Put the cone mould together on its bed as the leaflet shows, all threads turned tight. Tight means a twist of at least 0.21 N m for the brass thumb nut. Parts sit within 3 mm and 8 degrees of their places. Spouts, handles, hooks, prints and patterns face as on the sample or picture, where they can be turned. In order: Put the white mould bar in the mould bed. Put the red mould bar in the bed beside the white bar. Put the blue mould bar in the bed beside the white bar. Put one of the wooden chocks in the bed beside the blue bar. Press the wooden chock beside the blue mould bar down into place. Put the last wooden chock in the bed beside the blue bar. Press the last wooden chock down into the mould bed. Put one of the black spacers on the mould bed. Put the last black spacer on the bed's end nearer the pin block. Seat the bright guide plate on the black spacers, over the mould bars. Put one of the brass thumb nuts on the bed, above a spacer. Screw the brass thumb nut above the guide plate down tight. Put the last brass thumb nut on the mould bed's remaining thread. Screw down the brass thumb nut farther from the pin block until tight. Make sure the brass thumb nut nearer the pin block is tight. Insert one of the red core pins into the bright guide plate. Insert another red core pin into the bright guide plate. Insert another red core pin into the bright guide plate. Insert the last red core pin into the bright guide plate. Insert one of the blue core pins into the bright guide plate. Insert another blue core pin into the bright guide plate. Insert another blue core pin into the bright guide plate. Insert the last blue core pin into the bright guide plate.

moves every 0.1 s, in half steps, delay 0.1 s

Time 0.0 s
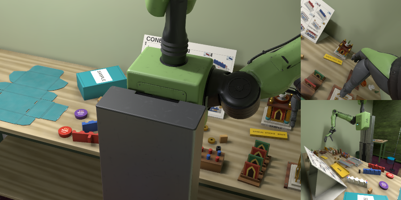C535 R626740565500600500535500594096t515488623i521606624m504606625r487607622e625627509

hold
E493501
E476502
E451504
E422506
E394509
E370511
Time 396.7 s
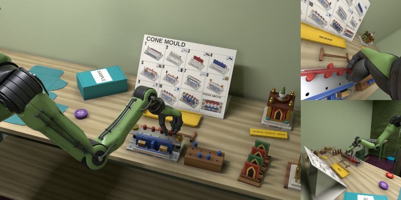C535 R518777585508599486585500553018t515530625i524563626m506563626r490540565e449754525

R504458498500502500500
R531456490500512500500
R562470481501522502500
R584484471503530501500
R594492464505532502500
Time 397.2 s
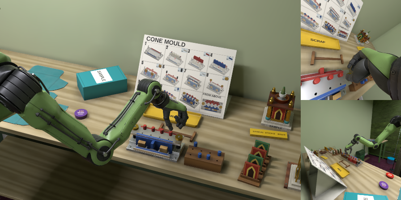C535 R524769583507599485589501546020t515529625i523564626m506564626r490540566e455749527

R596500458505534502500
R594506455507534501500
R588512453511534499500
R583516451511532499500
R567520455512528501500
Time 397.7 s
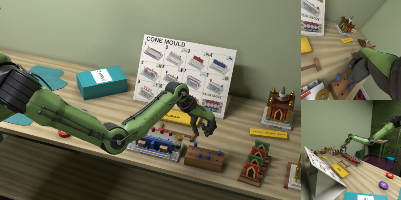C535 R549770572501600491599500516020t515529625i523564626m506564626r490540566e468737528

R553520463511524499500
R536518470509518500500
R522514477504512500500
R511508487
R504502495
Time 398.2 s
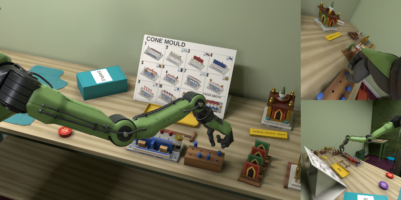C535 R562775564499600499600501495020t515529625i523564626m506564626r490540566e473730528

hold
hold
hold
hold
R501516497502502499500
R502532495
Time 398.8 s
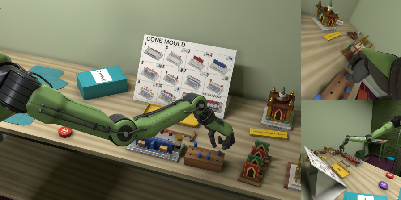C535 R563776563500600499600500495020t515529625i523564626m506564626r490540566e474729528

R501536497
R500528500500498500500
R498516501
hold
hold
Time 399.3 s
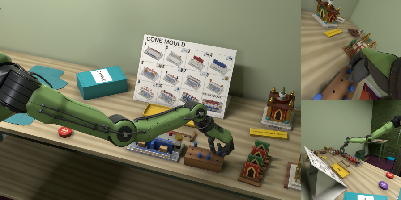C535 R563783562500600500600500495020t515529625i523564626m506564626r490540566e473730528

hold
Rt500505500i500495500m500495500
Rt500506500i500494500m500494500
Rt500506500i500494500m500494500
Rt500506500i500494500m500494500
Rt500501500i500494500m500494500
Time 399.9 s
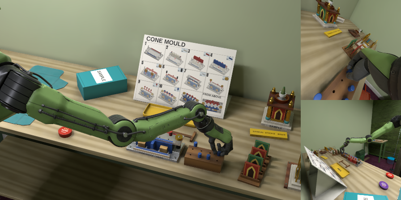C535 R563783562500600500600500495009t515535625i523559626m506559626r490540566e473730528

Rt500503499i500498499m500498499
Rt500506498i500498499m500498498r500500498
Rr500500497
Ri499498499
Rr500500497
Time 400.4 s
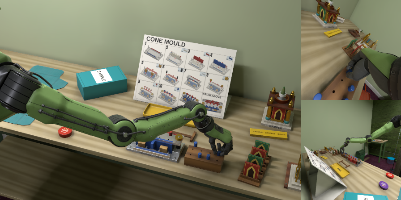C535 R563783562500600500600500495007t515535625i524557626m506558626r490540563e473730528

hold
R501496502
R501482502500502500500
R500464500500504500500
R499454498500504500500
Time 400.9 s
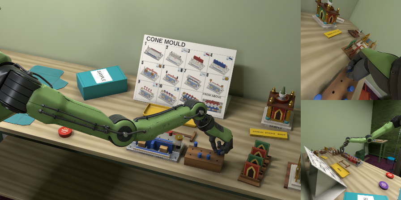C535 R563780562500600500600500494007t515535625i523557626m506558626r490540561e473730528

R497452499500504500500
R480462501499504498500
R460472501497502499500
R443480499496500500500
R436478498496500497500
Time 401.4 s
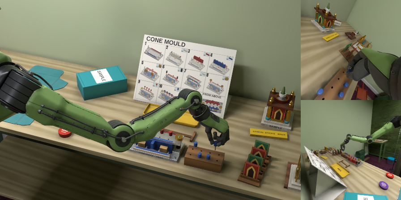C535 R557770562501600499600499492007t515535625i523557626m506558626r490540561e472733525

R426482497
R419486493497500499500
R411490491
R406496489497498499500
R403500488500496500500
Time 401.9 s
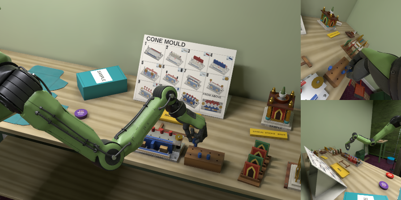C535 R536766560503600496600497492007t515535625i523557626m506558626r490540561e464744514

R405502487
R407502486501496502500
R409502487501496502500
R421502488503496501500
R435502489503496501500
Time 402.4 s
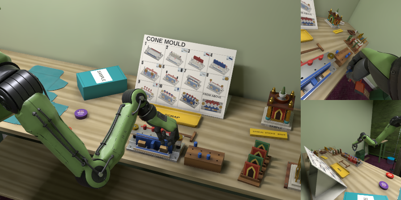C535 R511766556504600498600496495007t515535625i523557626m506558626r490540561e453751501

R451502492
R466502496501498502500
R481502499
Rt501505498r500501499
hold
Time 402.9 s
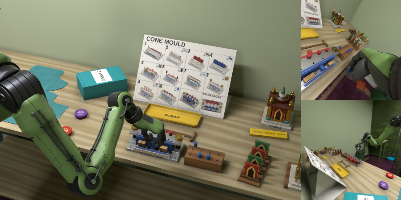C535 R501766554504600499600496498007t515535625i523557626m506558626r490540561e447754496

hold
R500500500 B500500505
B500500518
B500500537
R500500504 B500500552
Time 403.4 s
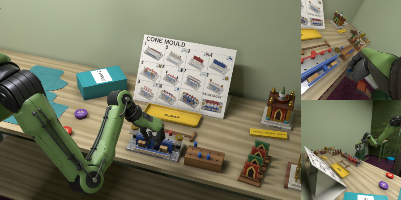C535 R500766559503600499600497501007t515536624i524557626m506557626r490541560e448754497

B500500559
B500500557
R498498501500500500500 B500500547
R499498498 B500500531
hold
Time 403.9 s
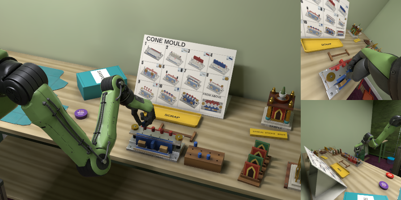C535 R491766586503600500598497521007t515536624i524557626m506557626r490541560e452754516

hold
B500500500
R501504498500502502500
R502510500500506502500
R501512498501506504500
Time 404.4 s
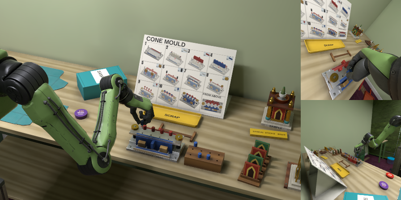C535 R490767587503600500598497521007t515536624i524557626m506557626r490541560e452754518

R501510498500504502500
hold
R500502500
hold
hold
R498502500499506504500
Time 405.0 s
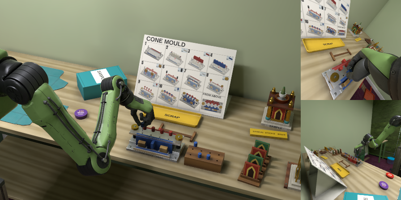C535 R491769587502600500598498518007t515536624i524557626m506557626r490541560e452754517

R498506500500510506500
R499510502501508506500
R498514500501504504500
R500514500
R500510500
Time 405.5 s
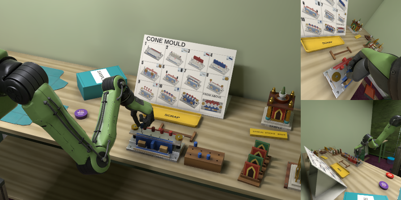C535 R490771587498600500599502513007t515536624i524557626m506557626r490541560e451755519

R500508500
hold
hold
hold
R500496500
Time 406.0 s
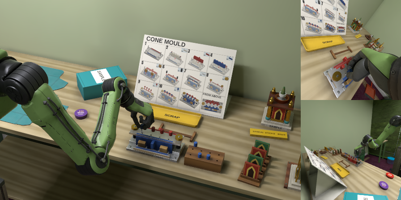C535 R490772587498600501599502513007t516536624i523557626m506557625r490541560e451755519

R500488500500502500500
hold
hold
R500498498
hold
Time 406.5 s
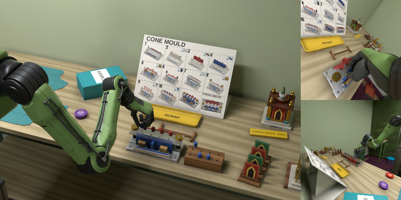C535 R490770587498600501599502512007t516536624i523557626m506557625r490541560e451755519

Rt500504499
hold
R500500500500498500500
R500500500500496498500
R500502500500494498500
